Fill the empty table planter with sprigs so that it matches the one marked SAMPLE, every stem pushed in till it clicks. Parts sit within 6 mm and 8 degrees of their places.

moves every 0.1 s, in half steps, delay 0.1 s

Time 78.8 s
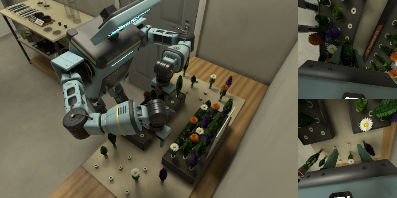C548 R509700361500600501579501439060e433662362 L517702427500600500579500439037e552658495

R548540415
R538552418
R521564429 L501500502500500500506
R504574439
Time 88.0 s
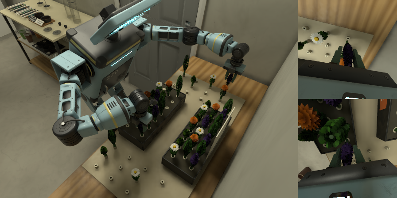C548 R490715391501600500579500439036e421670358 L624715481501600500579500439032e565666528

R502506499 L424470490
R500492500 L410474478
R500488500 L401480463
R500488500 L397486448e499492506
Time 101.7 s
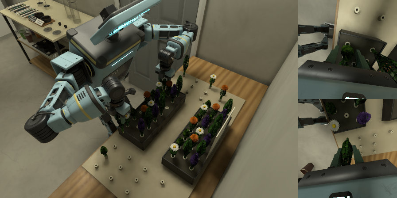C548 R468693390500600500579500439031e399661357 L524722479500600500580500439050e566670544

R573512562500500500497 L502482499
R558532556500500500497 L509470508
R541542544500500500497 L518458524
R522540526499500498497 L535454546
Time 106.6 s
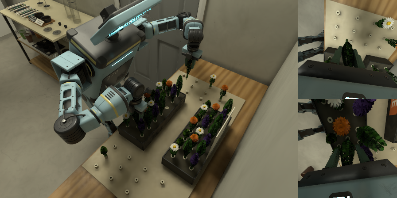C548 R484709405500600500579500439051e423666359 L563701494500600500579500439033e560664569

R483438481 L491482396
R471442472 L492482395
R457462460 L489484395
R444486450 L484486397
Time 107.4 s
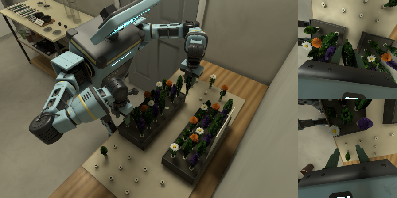C548 R467698390500600501579500439055e399663357 L554695450500600501579500439033e563656524

R437574458 L415506449
R443580458 L411510470e483492455
R446580453 L419516489e489498473
R448576449 L431522502e494506482
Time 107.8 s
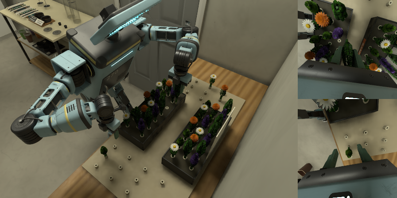C548 R453714380500600500579500439060e379669361 L537696438500600501579500439033e559656510

R458568452 L458526507
R470560460 L479524506
R482546476 L494514502
R491532489 L498506501
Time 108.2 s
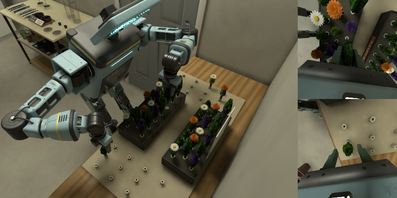C548 R443729370500600500579500439060e367670366 L526701439500600500580500439035e558658508

R498516497
L501500502498500501497
hold
L500500500500500500500
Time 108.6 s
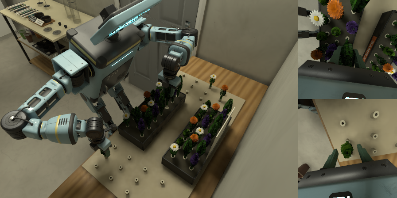C548 R442733368500600500579500439060e366671367 L526702439500600500579500439038e559658508

L499500498500500500506
hold
hold
L501500502500500500506
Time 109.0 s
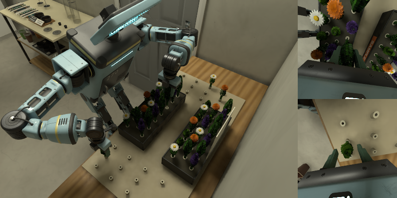C548 R442733368500600500579500439060e366671367 L526702439500600500580500439039e559658508

hold
L500500500
R500500500500500500471 L500504500500500500507
L502512499
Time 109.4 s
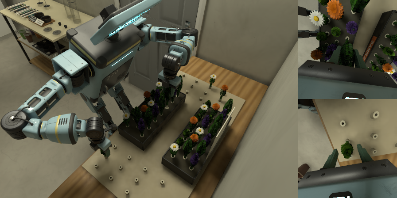C548 R442733368500600500579500439059e366671367 L526702439500600500580500439039e559658508

L502518499
L500520497
L499518498
L500514500
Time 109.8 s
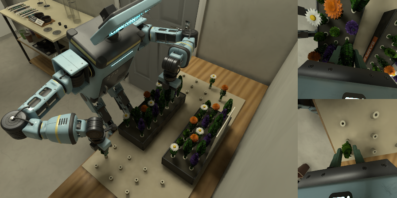C548 R442733368500600500579500439033e366671367 L526706439500600500580500439040e559660508

L501508502
R500500500500500500497
L500500500
hold
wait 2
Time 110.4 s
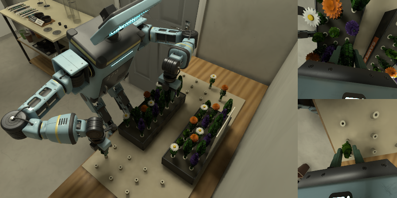C548 R442733368500600500579500439032e366671367 L527707439500600500580500439040e559661508

hold
R500488500 L500510500
R500474500 L500520500
R502458499 L500524500
R501444502 L500520500
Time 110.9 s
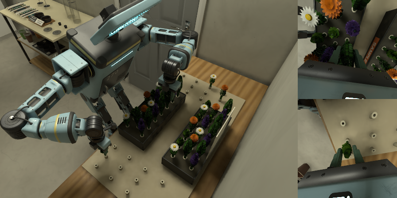C548 R442729368500600500579500439032e366670367 L527710439500600500580500439040e559662508

R507428512 L500514500
R514416525 L500514500500500500511
R526414540 L502512499
R535418559e553482474 L502500499
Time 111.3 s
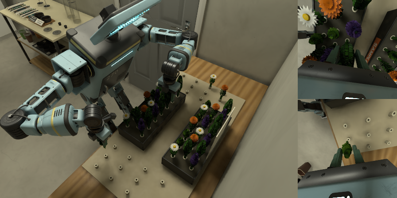C548 R444713372500600500579500439032e367669366 L526712439500600500580500439051e559664508

R540428575e574478471 L500490500
R545440584e585478470 L498488501
R547448585e596474474 L500490500
R550446585 L503482500
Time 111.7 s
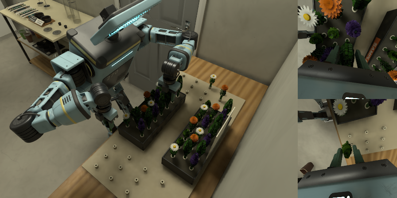C548 R453699388500600500579500439032e382665360 L526710439500600500580500439051e559664508

R551450587 L507468510
R553458588 L515452523
R555472591500500500500e620460509 L530438542e513464546
R559492593e621462520 L544434560
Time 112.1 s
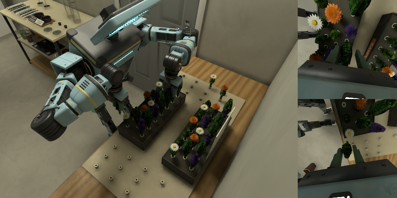C548 R464689407500600500580500439032e406657358 L529702442500600499579500439051e560660511

R561518589 L551440572
R562540581 L551448579500500500509e513476583
R562562564 L546464589e511482593
R560574545 L542476597e507492601
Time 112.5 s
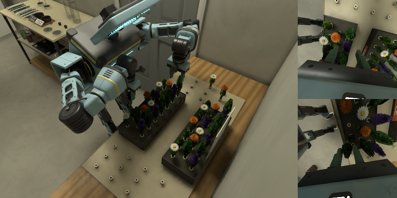C548 R478694426500600500580500439032e432653363 L539690458500600499580499439059e563654527

R549578528 L538488602e502506604
R535574513 L534494603501500502500e496512606
R521556504 L531498602
R507538500 L531502600
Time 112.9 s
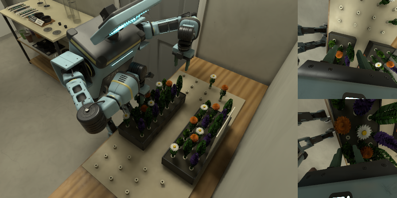C548 R487709431500600500579500439034e444660367 L547688480500600499579500439060e564654550

R502518499 L528504589
R500506500500500500497 L523510576
L515516549
L510518525
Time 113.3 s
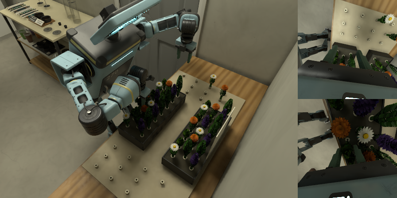C548 R488713431500600500579500439038e445664367 L553689498500600499580500439060e560658570

R499500498500500500506 L505512509
hold
R500500500500500500506
hold
L500500500
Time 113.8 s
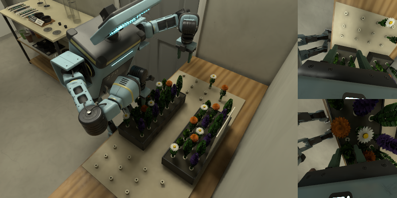C548 R488713431500600500579500439040e445664367 L554691500500600500579500439060e558660574

R500500500500500500506
R500502500500500500507
R500508500
R502516499
R500520500
R499520498
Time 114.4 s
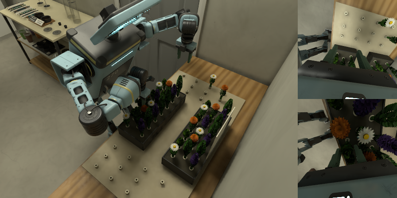C548 R488715431500600500579500439040e445665367 L554691500500600500580500439060e558660574

R499516498
R500510500
hold
hold
